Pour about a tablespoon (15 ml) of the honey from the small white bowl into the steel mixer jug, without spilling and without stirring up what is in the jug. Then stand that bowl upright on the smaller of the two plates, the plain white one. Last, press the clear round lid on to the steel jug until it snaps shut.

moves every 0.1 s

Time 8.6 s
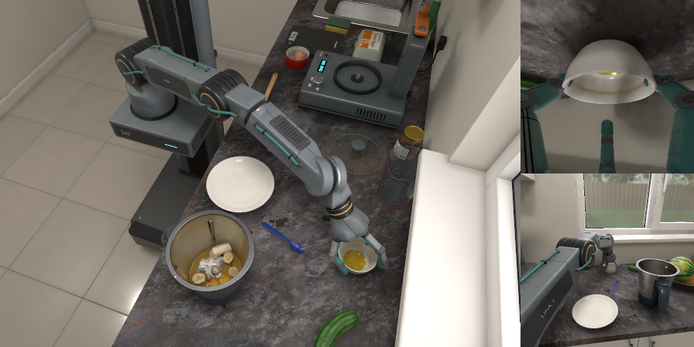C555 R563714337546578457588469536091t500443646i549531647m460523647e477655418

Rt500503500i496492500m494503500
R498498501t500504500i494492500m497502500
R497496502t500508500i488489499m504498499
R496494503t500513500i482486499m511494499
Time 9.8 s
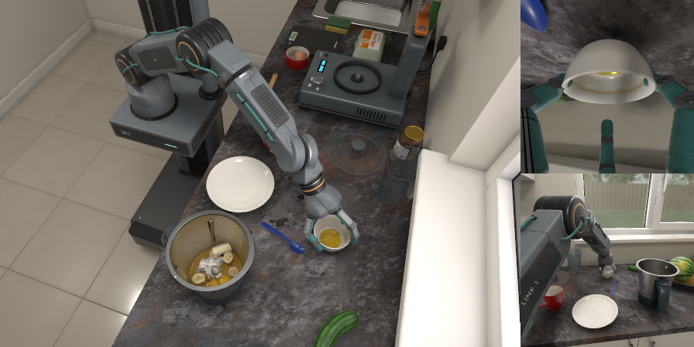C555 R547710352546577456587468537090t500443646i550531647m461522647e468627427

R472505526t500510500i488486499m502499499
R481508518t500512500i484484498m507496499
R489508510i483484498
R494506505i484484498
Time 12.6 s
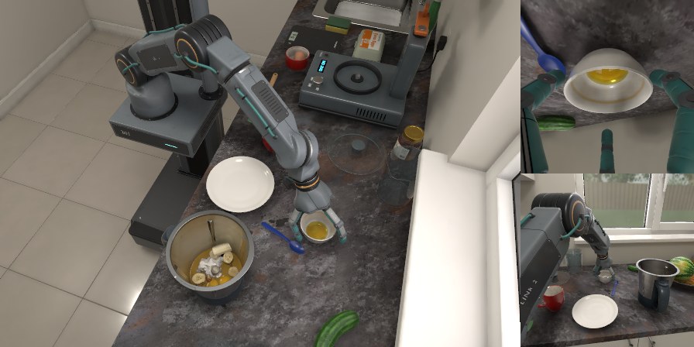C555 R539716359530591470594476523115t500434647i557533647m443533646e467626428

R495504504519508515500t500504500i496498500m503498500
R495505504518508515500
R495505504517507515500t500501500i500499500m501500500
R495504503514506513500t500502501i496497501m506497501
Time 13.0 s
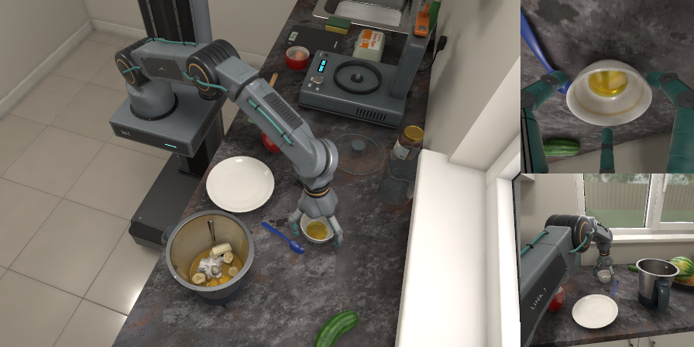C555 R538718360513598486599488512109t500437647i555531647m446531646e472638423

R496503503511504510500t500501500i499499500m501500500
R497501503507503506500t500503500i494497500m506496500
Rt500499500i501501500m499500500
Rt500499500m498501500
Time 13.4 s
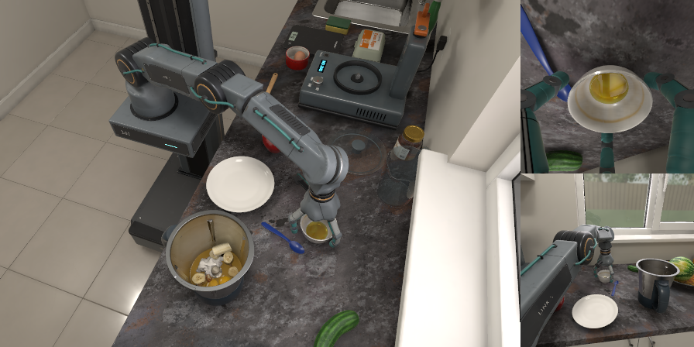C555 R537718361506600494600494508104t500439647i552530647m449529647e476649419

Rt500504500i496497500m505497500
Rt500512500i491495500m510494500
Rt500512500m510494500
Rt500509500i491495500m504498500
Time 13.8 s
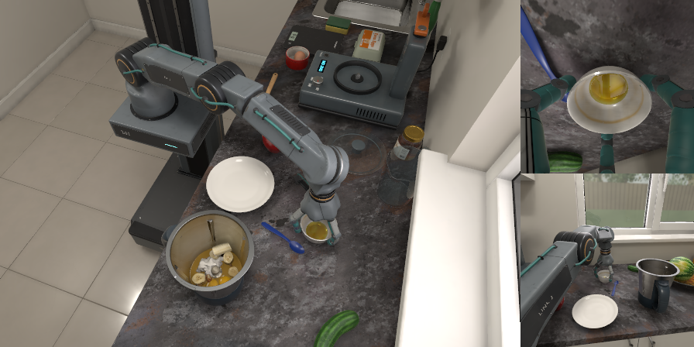C555 R537718361506600494600495508086t500450647i546526647m456525647e476650419

Ri501501500m500501500
Rt500499500i502501499m500501500
Rt500496500i495497499m507497499
Rt500501500i488493499m512493499
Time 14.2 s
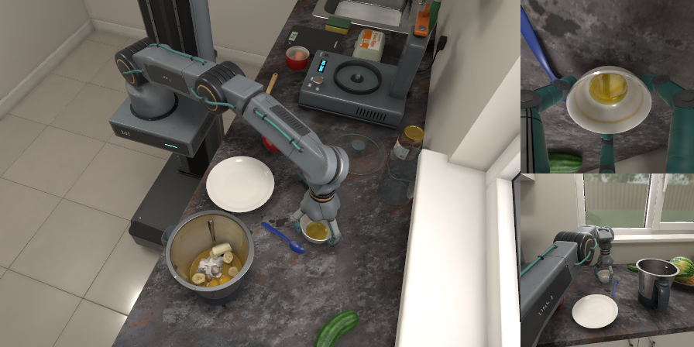C555 R537718361506600494600495508085t500449647i545525647m457524646e476650419

Rt500506499i484491498m516491497
hold
Rt500507499m514494498
hold
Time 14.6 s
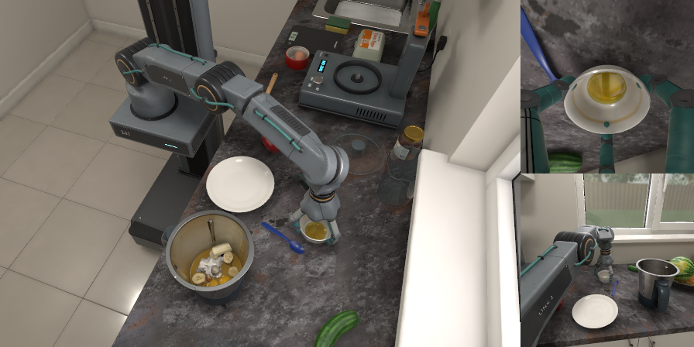C555 R537719361506600494600495508082t500449646i544524647m459523646e476650419

hold
R499496501
R498492501
R496484501500501499500
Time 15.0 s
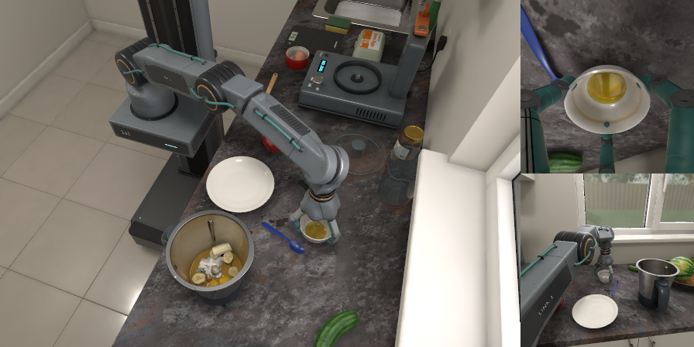C555 R537718361506600494600495508082t500449646i544524647m459523646e476650419

R492476501500503499500
R486466500501506499500
R480456499501509499500
R472449498502513499500
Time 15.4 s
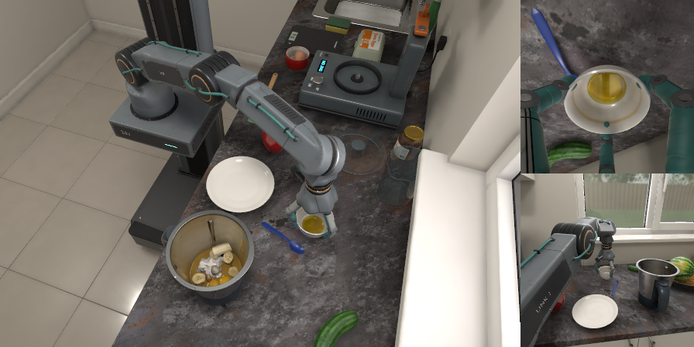C555 R533708361507600494600493502082t500449646i544524647m459523646e473643420

R466444497502516499500
R461441497502519499500
R459440496503520499500
R458439496503521498500
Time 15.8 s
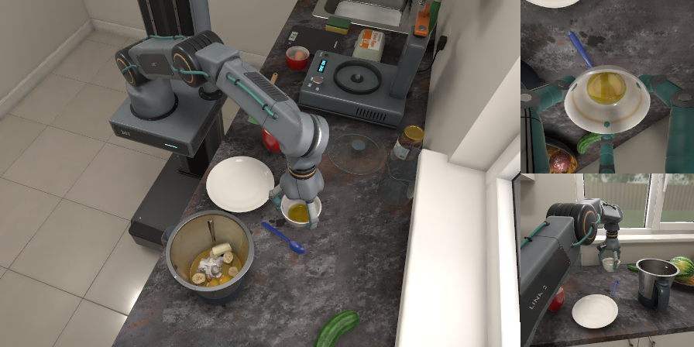C555 R522690360507600495598492482082t500449646i544524647m459523646e465631421

R457440496503521498500
R457441494503521498500
R457444493503521498500
R459451488504520496500
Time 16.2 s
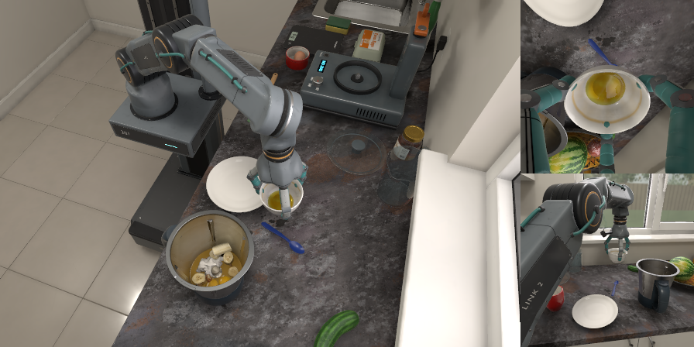C555 R509673358509600496591490461082t500449646i544524647m459523646e457622422

R460460483505519493500
R462471476506518490500
R463481471506517487500
R465490465507516485500
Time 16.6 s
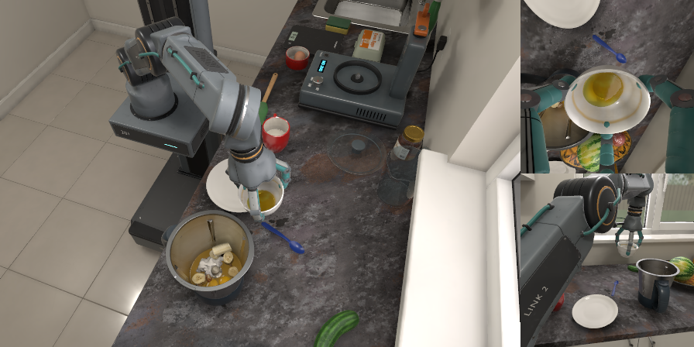C555 R498664350519598500581484443082t500449646i544524647m459523646e448620417

R466496462507516483500
R467499460507515482500
R468500461507514482500
R471500465506512484500
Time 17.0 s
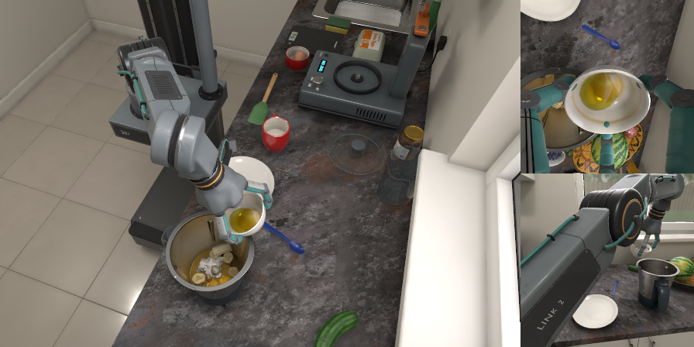C555 R489664338537593503567476430082t500449646i544524647m459523646e439625408

R476500470505511486500
R482500478503508489500
R487500485502506492500
R492499492
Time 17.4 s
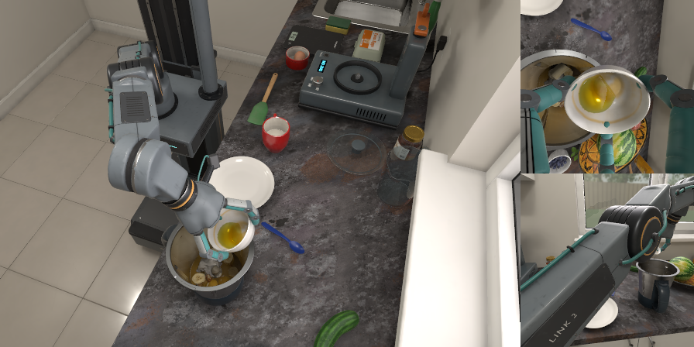C555 R484664331547588503557472423082t500449646i544524647m459523646e433632402

hold
hold
hold
hold
hold
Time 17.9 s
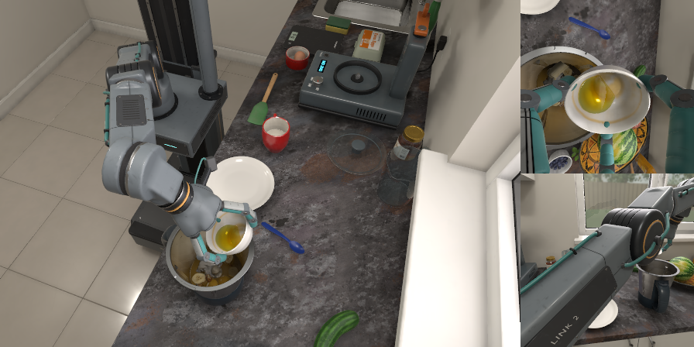C555 R483664330548588503556471423082t500449646i544524647m459523646e432633401

hold
R500498502
hold
hold
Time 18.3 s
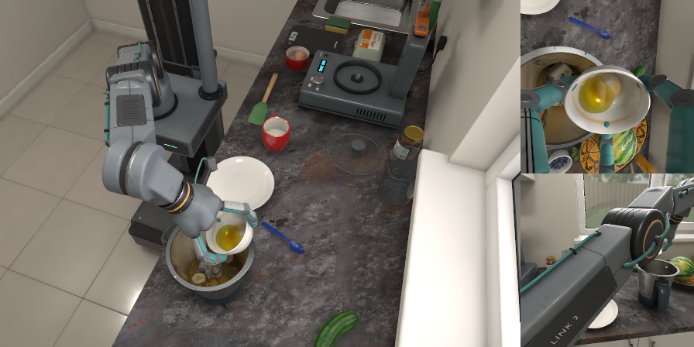C555 R484664330548588503556471423082t500449646i544524647m459523646e432633401

R499498502501500498500
R498499503501500495500
R496499503502500491500
R495499504502500487500
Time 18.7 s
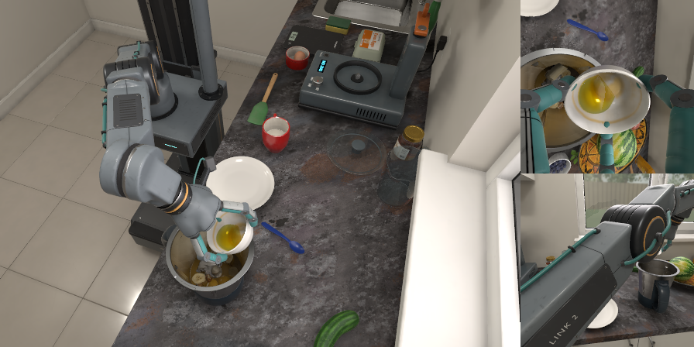C555 R484664331552586504555470422082t500449646i544524647m459523646e431631402

R493499504503500482500
R493501503504501479500
R492501502504501476500
R491502501504501476500
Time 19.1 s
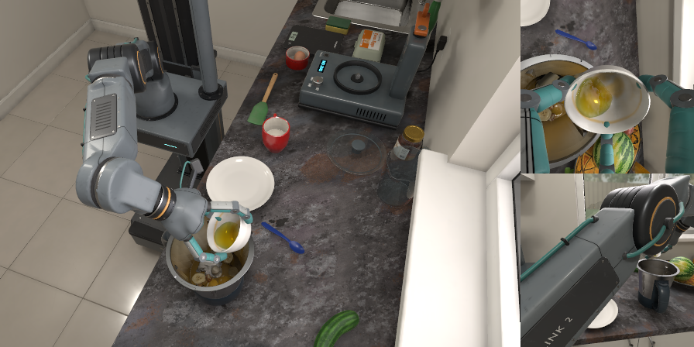C555 R482665332567574507549463421082t500449646i544524647m459523646e424624404

R491502500504500475500
R491503500504500475500
R491503499504500476500
R490502499504500477500
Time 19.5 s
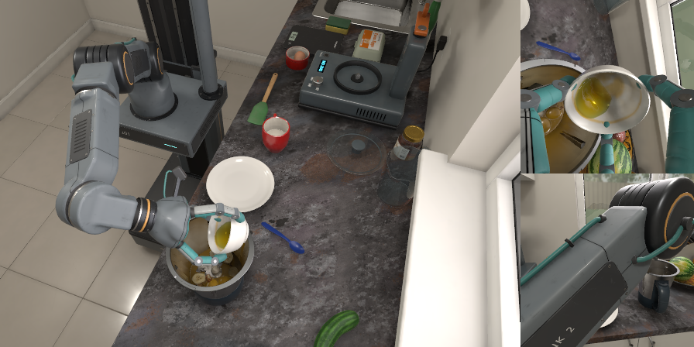C555 R481665331584553509538455419082t500449646i544524647m458523646e418624403

R491501499504501479500
R491500499503501481500
R492500500503500483500
R493500501503500485500
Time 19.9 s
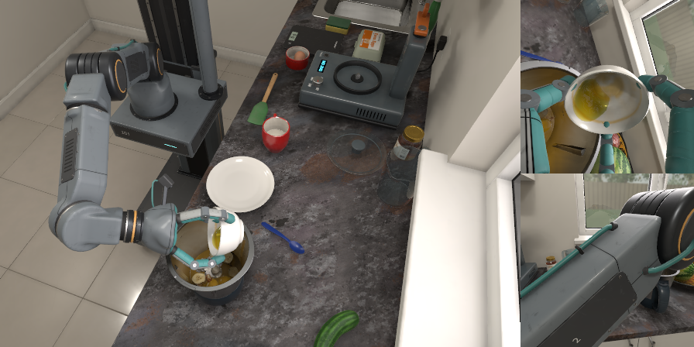C555 R479666331593534510527451417082t500449646i544524647m458523646e414627401

R493499500503500486500
R494498500502500486500
R494498500502500486500
R494498500502500486500
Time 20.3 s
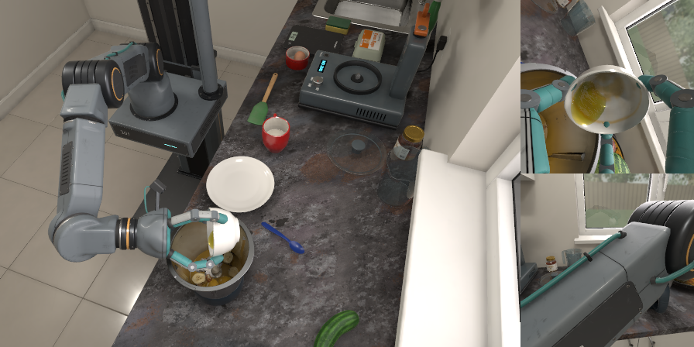C555 R477665330597520511520450416082t500449646i544524647m458523646e412631399

R493498501502500487500
R494498501502500488500
R495499501502500491500
R497499501501500493500
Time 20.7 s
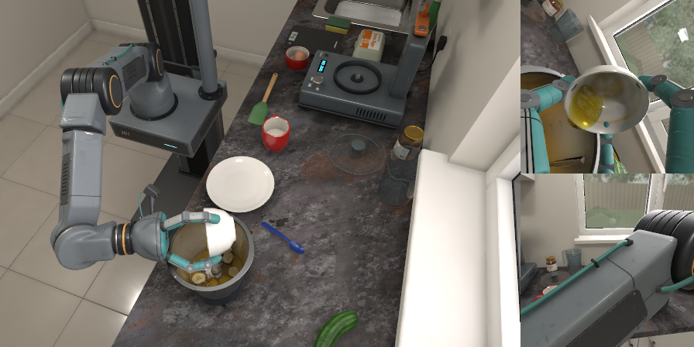C555 R475665330599507512514450415082t500449646i544524646m458523646e411634397

R498498501
hold
hold
hold
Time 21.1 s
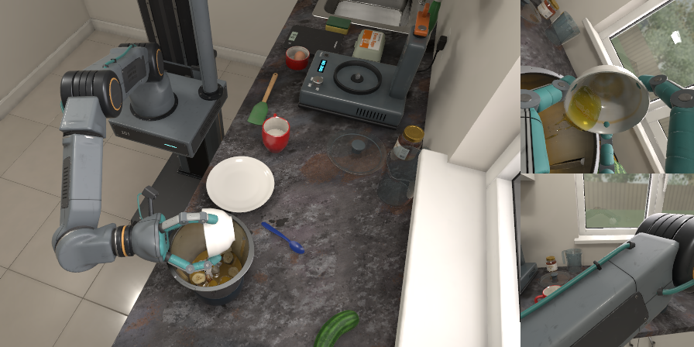C555 R475665330599504512512450414082t500449646i544524646m458523646e410634397

hold
hold
hold
hold
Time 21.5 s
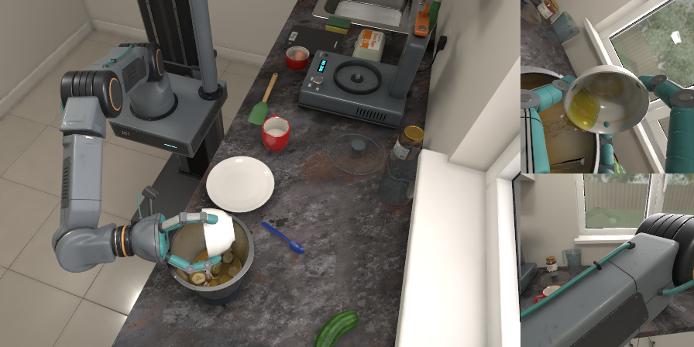C555 R475665330599504512512450414082t500449646i544524646m458523646e410634397

hold
hold
hold
hold
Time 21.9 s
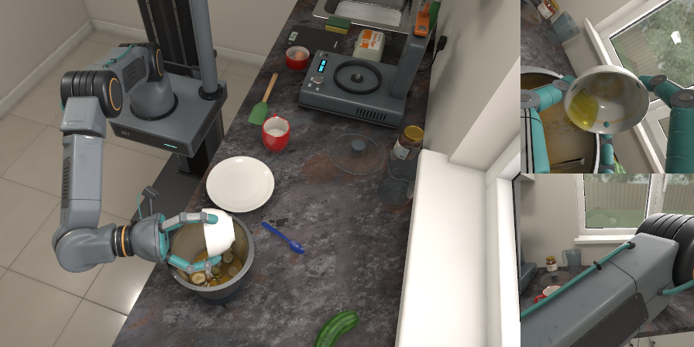C555 R475665330599504512512450414082t500449646i544524646m458523646e410634397

hold
hold
hold
hold
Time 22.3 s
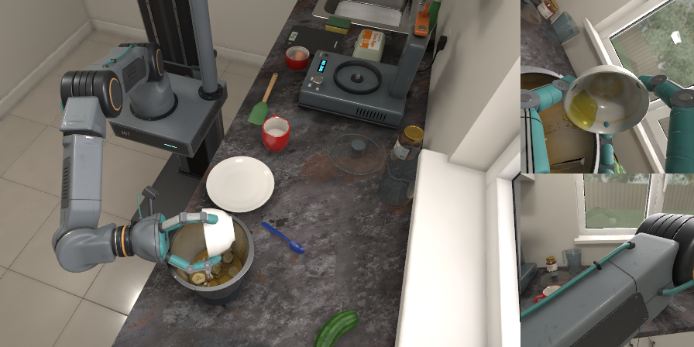C555 R475665330599504512512450414082t500449646i544524646m458523646e410634397

hold
hold
hold
Ri486495498m515495498
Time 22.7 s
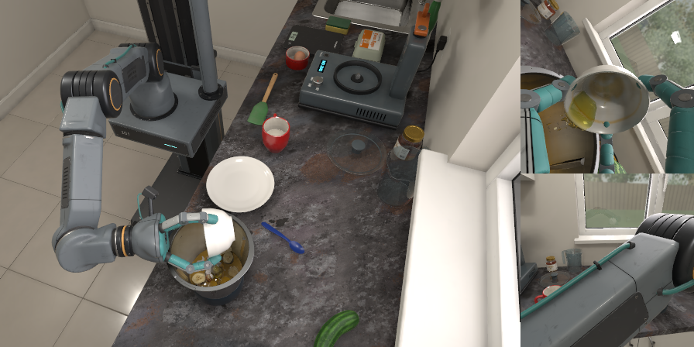C555 R475665330599504512512450414082t500449646i544524646m458523646e410634397

hold
hold
hold
hold
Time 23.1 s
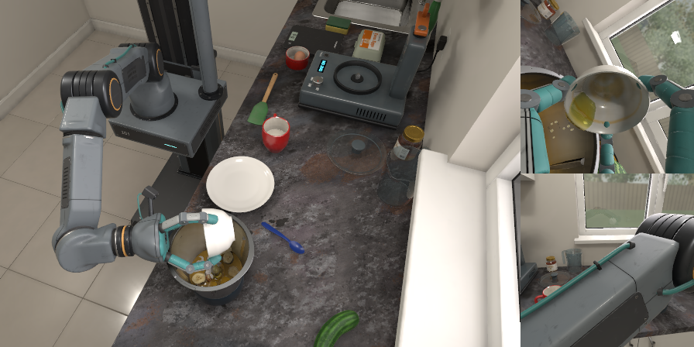C555 R475665330599504512512450414082t500449646i544524646m459523646e410634397

hold
hold
hold
hold
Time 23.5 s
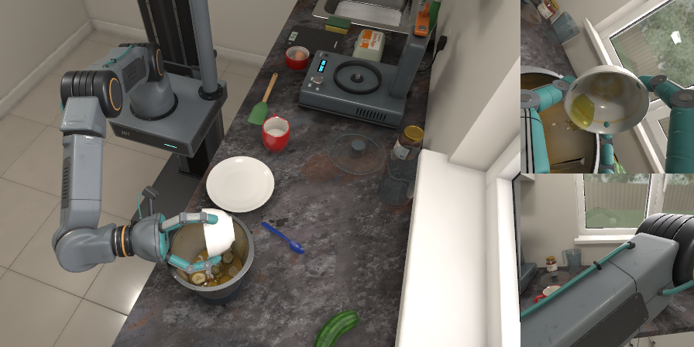C555 R475665330599504512512450414082t500449646i544524646m459523646e410634397

R500498502500500501500
R501498502500500504500
R502498502499500507500
R504498502498500511500
